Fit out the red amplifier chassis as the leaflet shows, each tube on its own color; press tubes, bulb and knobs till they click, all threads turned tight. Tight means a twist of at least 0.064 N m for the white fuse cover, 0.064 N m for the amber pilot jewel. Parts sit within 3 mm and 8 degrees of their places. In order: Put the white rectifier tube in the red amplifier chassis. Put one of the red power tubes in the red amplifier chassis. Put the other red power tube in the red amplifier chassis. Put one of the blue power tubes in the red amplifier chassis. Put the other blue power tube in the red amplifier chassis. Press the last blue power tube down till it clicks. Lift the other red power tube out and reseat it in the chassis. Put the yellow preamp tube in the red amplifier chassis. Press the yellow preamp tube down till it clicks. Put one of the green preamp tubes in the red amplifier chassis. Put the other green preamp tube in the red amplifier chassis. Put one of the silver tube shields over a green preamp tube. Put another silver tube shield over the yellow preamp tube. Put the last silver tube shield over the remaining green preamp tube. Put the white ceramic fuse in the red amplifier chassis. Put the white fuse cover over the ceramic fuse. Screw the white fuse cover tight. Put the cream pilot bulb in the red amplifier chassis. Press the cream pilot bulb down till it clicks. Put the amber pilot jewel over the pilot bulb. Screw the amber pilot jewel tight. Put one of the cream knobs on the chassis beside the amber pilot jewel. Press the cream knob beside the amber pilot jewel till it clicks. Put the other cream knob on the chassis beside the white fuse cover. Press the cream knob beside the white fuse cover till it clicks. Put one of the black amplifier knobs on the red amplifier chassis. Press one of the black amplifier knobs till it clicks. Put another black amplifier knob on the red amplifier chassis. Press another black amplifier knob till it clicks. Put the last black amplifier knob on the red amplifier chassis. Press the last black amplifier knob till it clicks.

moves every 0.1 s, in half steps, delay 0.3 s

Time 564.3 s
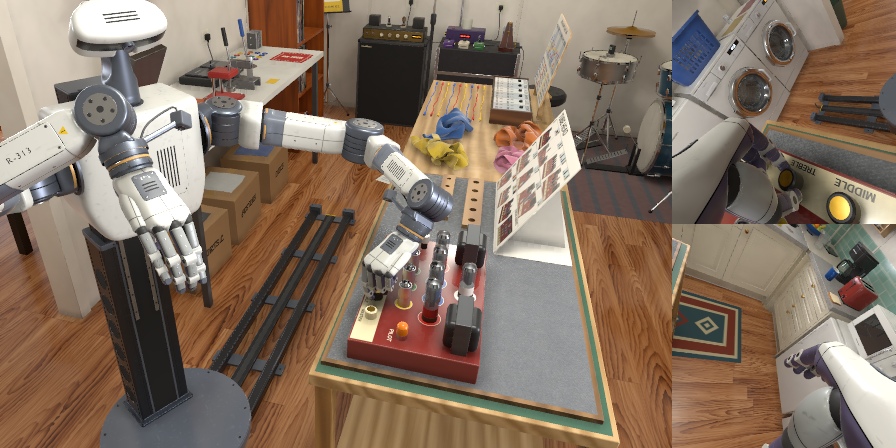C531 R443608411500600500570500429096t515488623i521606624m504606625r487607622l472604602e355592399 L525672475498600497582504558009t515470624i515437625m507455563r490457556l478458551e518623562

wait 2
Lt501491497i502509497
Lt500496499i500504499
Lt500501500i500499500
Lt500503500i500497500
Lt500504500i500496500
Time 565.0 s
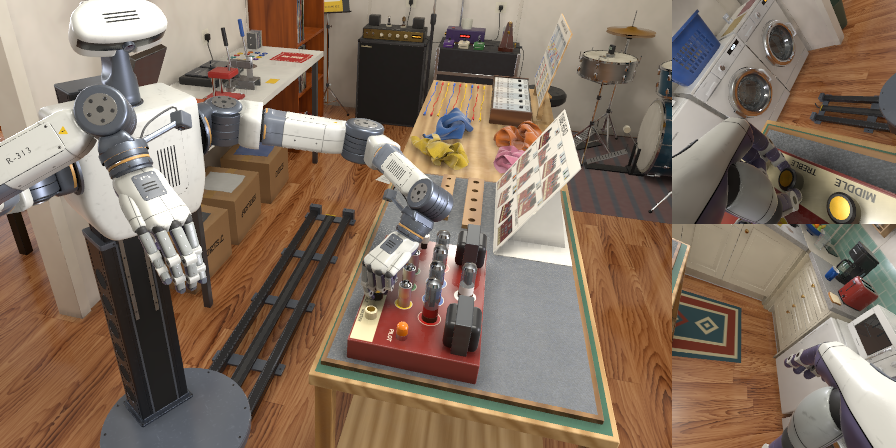C531 R443608411500600500570500429096t515488623i521606624m504606625r487607622l472604602e355592399 L525671475498600497582504558010t515471624i515437625m507455563r490457556l478458551e518623562

Lt500504500i500496500
Lt500502500i500497500m500501503r500502502l500501502
Lm500501506r500501504
Lm499500507r500503504l501502505
Lm499500506r500501505l501501503
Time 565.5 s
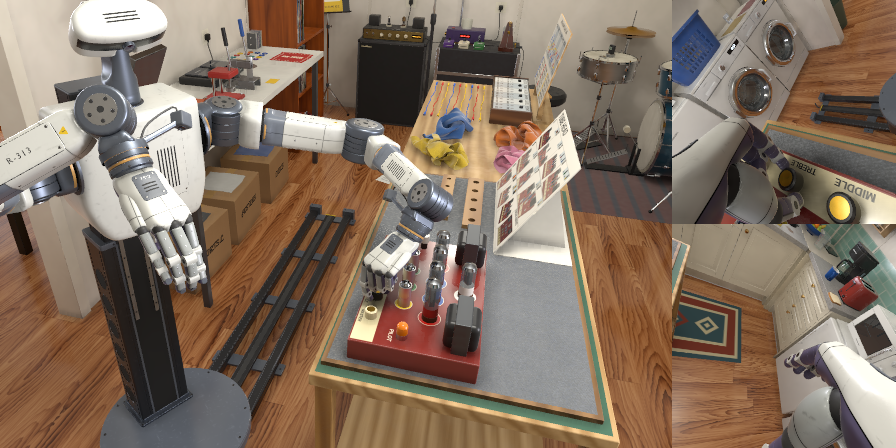C531 R443608411500600500570500429096t515488623i521606624m504606625r487607622l472604602e355592399 L525672475498600497582504558017t515475624i515432626m507455563r490457556l478458551e518623562

L500498500m500500505r500500504
Lm500501504r500500504l500500502
Lm500500502r500500502
L502490501m500500501r500500502
L499480502r500500502l500500502
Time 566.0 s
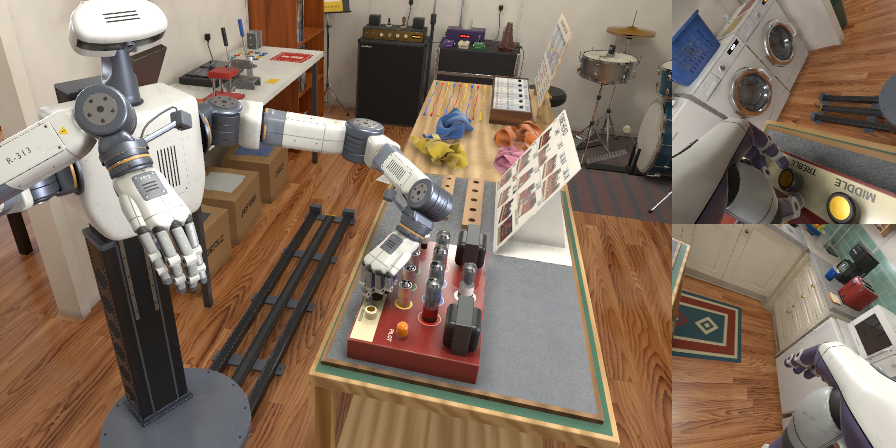C531 R443608411500600500570500429096t515488623i521606624m504606625r487607622l472604602e355592399 L525671475498600497582504558017t515476624i515430626m506456572r490459563l478460556e518623562

L499476502503500497500m500500501
L497478501505500493500
L498484499504500495500
Ll501501501
hold
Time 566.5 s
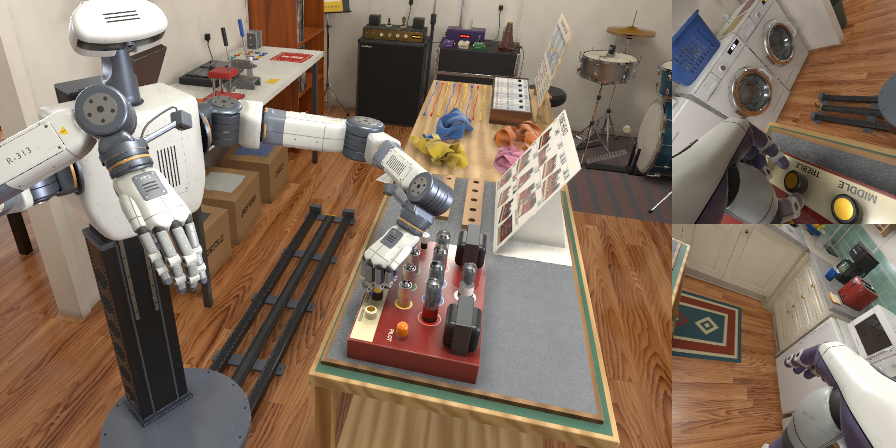C531 R444608411500600500570500429096t515488623i521606624m504606625r487607622l472604602e355592399 L525668476499600498582502558017t515476624i515430626m506457574r490459566l478460559e518621563

hold
Lt501496500i500505500
hold
Lt500496500i500506500
Lt500497500i500506500
Lt499497500i500506500
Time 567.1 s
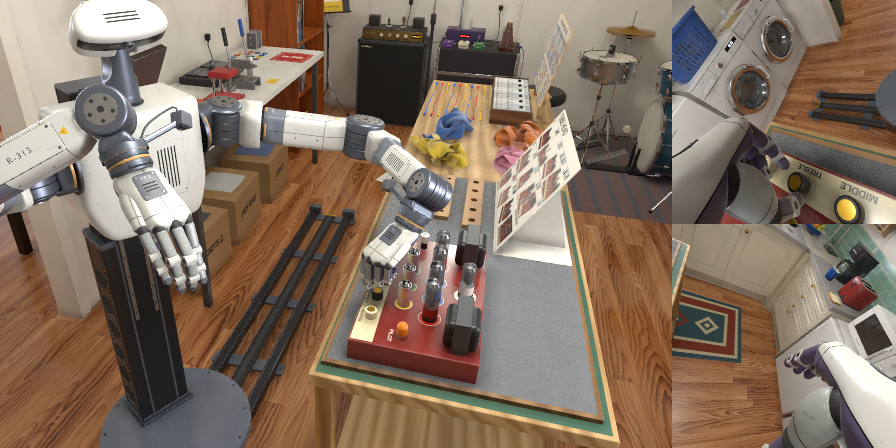C531 R444608411500600500570500429096t515488623i521606624m504606625r487607622l472604602e355592399 L525666476501600499582500558014t515474624i515433626m506457574r490460566l479461560e519620562

Lt500497500i501506500
Lt500497500i501506500
Lt500496500i501506500
Lt500496500i501506499
Lt500496500i500505499
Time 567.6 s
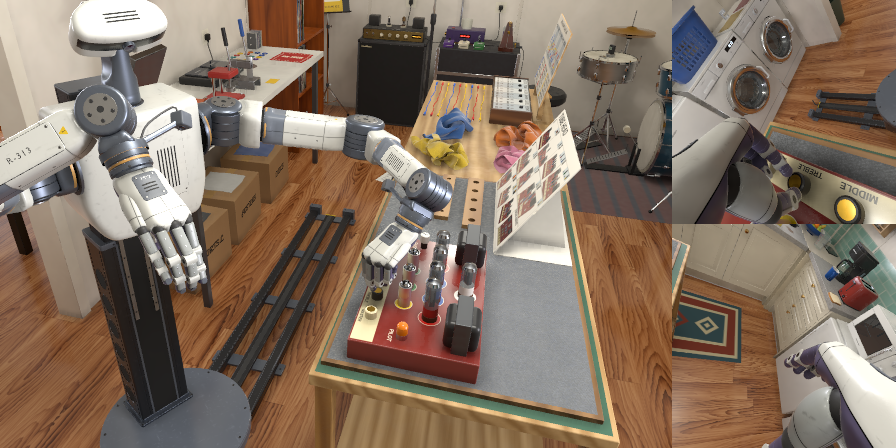C531 R443608411500600500570500429096t515488623i521606624m504606625r487607622l472604602e355592399 L525666475501600499582500558004t515469624i516442626m506457574r490460566l479461560e519620562

Lt500496500
Lt500496500i500501500
L500502500t500496500
L498504499t500495500
L498506499502502501500t500495500
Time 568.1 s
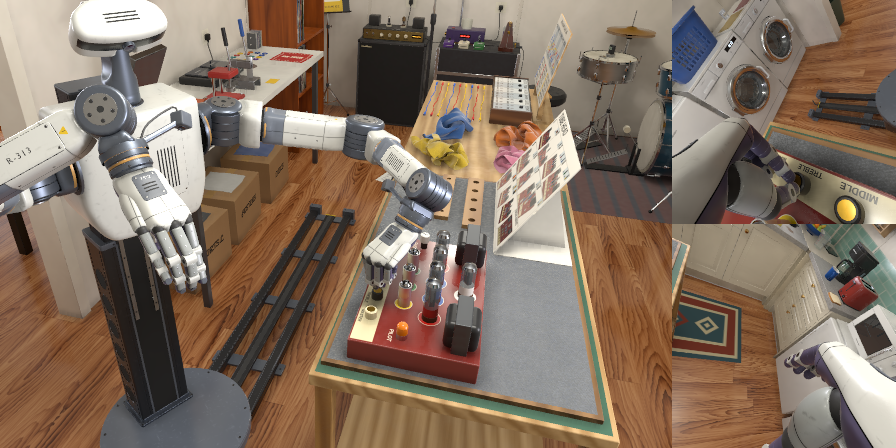C531 R443608411500600500570500429096t515488623i521606624m504606625r487607622l472604602e355592399 L525666475501600499582500558000t515463624i517449625m506457574r490460566l479461560e519620562

L498508499t500496498i501505498
L501512498t500495498i501506498m500500497r500500497l500499498
L500516500t501490496i502511496l500500497
L500520500t502483493i503517493m500500497r500500497
L500524500t502479492i504520491m500500497r500500497l501500498
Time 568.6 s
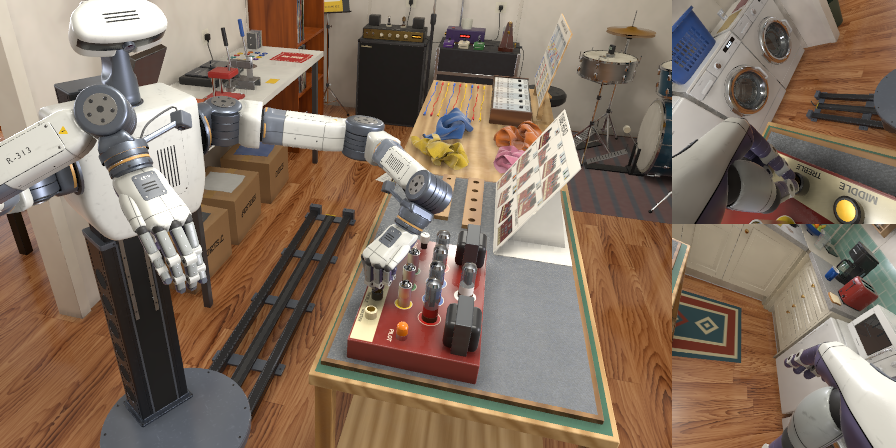C531 R443608411500600500570500429096t515488623i521606624m504606625r487607622l472604602e355592399 L525667475500600500582500557000t515460624i517449625m506457574r490460566l479461560e519620562

L503526499m500500497r500500497l501499498
L503530499m500500497r500500497l501499498
L503536499m500500497r500500497l500500498
L503540499m500500497l500500498
L503546499m500500497r500499497l500500498
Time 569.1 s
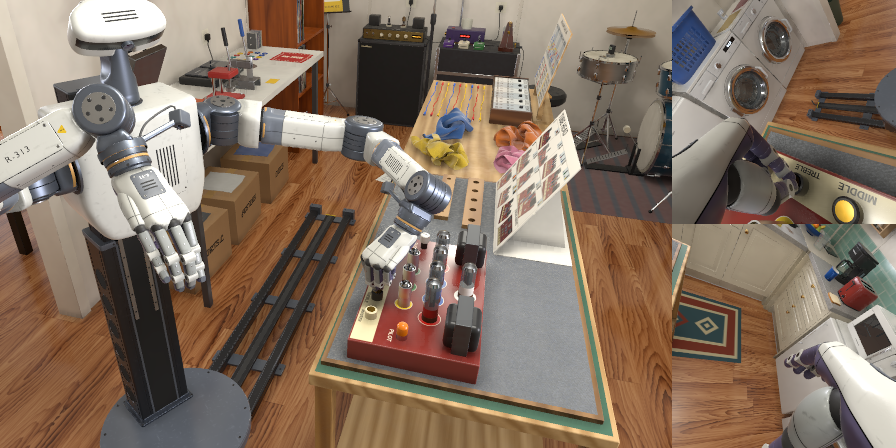C531 R443608411500600500570500429096t515488623i521606624m504606625r487607622l472604602e355592399 L524668475501600499582500557000t515459624i517451625m506457568r490460561l479460555e518621562

L503550499m500500497l500499498
L506506496502500501500m500499498
L505506498501500503500r499499499l500499499
Lm500499499l500499499
Lr500499499
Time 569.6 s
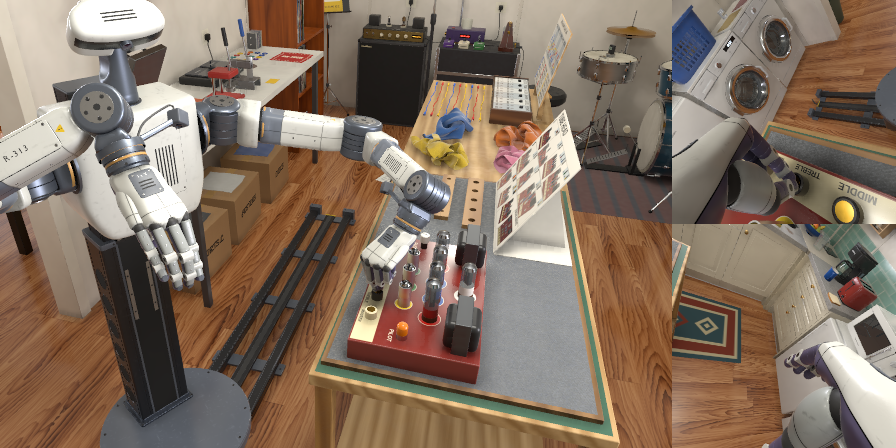C531 R442608412500600500570500429096t515488623i521606624m504606625r487607622l472604602e355592399 L524668476502600499582499557000t515459624i517451625m506456564r490459557l479460552e518621562

Lr500499499
hold
L500504500
L497488501t503490495i502510495m500500502r500500501l500501501
L496466501t501508500i499491501m500501507r500501504l501503503
